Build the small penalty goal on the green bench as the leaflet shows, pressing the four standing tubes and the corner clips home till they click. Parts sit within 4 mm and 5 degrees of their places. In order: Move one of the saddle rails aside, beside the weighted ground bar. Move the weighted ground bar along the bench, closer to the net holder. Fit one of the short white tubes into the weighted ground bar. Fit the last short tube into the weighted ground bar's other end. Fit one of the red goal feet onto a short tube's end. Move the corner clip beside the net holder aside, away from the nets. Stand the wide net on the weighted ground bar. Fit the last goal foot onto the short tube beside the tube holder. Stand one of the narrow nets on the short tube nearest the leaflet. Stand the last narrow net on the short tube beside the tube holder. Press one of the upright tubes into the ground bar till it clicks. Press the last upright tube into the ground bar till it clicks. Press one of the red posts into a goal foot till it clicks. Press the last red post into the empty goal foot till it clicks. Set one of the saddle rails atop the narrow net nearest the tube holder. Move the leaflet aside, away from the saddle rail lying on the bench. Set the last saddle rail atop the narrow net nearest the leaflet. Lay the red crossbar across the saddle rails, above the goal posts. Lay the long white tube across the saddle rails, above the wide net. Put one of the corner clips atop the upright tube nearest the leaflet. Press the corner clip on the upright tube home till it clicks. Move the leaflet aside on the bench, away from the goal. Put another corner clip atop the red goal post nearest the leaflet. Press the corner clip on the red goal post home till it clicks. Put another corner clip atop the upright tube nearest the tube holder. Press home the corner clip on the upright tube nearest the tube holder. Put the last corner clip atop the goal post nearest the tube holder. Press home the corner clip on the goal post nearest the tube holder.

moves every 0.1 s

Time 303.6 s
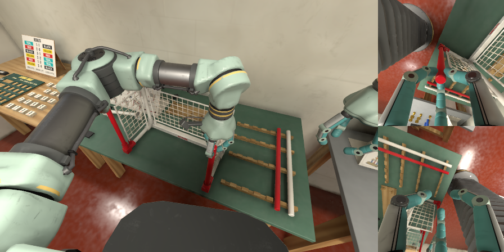C546 R596579313500600499445499416044t500470646i526515646m474515647e638540261 L520601322500600499445501584014t500515645i513492646m487493646e451543332 E508546

L499506499
L499506499
L499506499
L499506499
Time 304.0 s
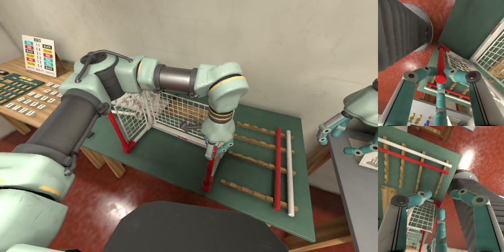C546 R596579313500600499445499416044t500470646i526515646m474515647e638540261 L520604322500600499445501584014t500515645i513492646m487493646e451545332 E508546

L498505499
L498505499
L498506499
L499506499
